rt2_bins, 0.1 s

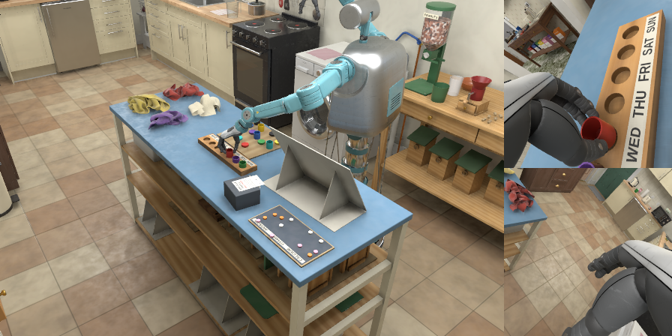R 489 -231 487, 0 0 -100, 100 0 0, 96, tips 15 -12 123, 21 106 124, 4 106 125. L 350 656 59, 0 0 -100, -87 -50 0, 26, tips 15 -26 124, 24 -67 125, 7 -68 125. Base. Camera -790 1971 1090, 51 -67 -55, -79 -61 0

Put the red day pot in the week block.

0 128 128 128 128 128 128 0 128 128 128 128 128 128 128 128 128 128 128 126 128 128 128 227 128 128 128 128 128 128 128 128 128 128 128 128
